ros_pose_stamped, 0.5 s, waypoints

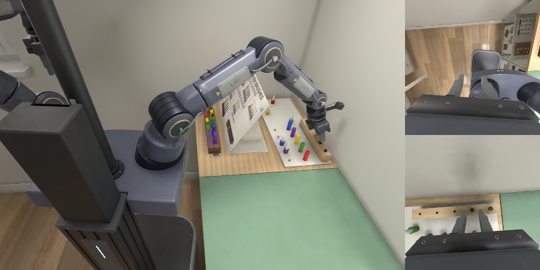R 316 -789 99, 7 -40 -91, -98 -17 0, 28. L 236 234 423, 0 0 -100, 0 -100 0, 40. Base. Camera -495 -352 806, 74 8 -67, 9 -100 -2
right_pose: {position: {x: 0.3156, y: -0.7887, z: 0.0987}, orientation: {x: 0.749, y: -0.629, z: 0.159, w: 0.133}}
right_gripper: {position: 0.0278}
left_pose: {position: {x: 0.2358, y: 0.2338, z: 0.4226}, orientation: {x: 1.000, y: 0.000, z: -0.002, w: 0.002}}
left_gripper: {position: 0.0405}
base: {forward: 0.0000, left: 0.0000, turn_left: 0.000}

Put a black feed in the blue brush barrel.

right_pose: {position: {x: 0.3184, y: -0.7978, z: 0.0754}, orientation: {x: 0.750, y: -0.628, z: 0.160, w: 0.133}}
left_pose: {position: {x: 0.2357, y: 0.2343, z: 0.4225}, orientation: {x: 1.000, y: 0.000, z: -0.002, w: 0.002}}
base: {forward: 0.0001, left: 0.0000, turn_left: 0.000}
